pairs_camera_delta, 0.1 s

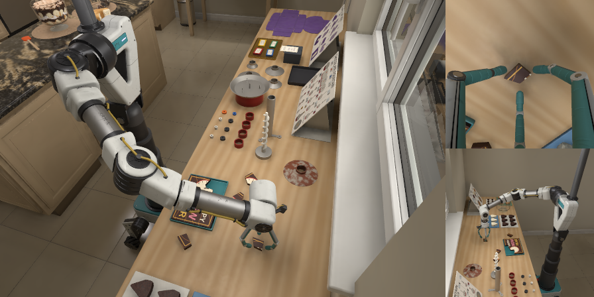R 130 337 1011, 5 69 72, -14 72 -68, 55, tips 0 -34 199, 30 17 200, -29 17 200. Base. Camera 1002, -5 -69 -72

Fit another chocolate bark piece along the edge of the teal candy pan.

position x=+2 y=+10 z=+10 grip=-8 thumb thumb_x=+0 thumb_y=+5 thumb_z=+0 index index_x=-4 index_y=-3 index_z=+0 middle middle_x=+4 middle_y=-3 middle_z=+0
